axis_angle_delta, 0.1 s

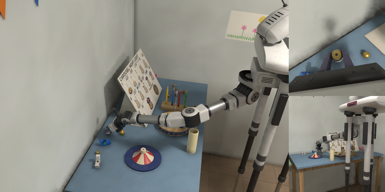R 1021 120 836, 66 -27 -70, -38 -93 1, 32. Base. Camera 508 1432 1912, 18 -84 -51, -97 -23 3

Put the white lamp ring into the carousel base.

position: -0.9 -0.5 2.9; rotation: 0.00 -0.01 -1.00 1.8; gripper: 0.0
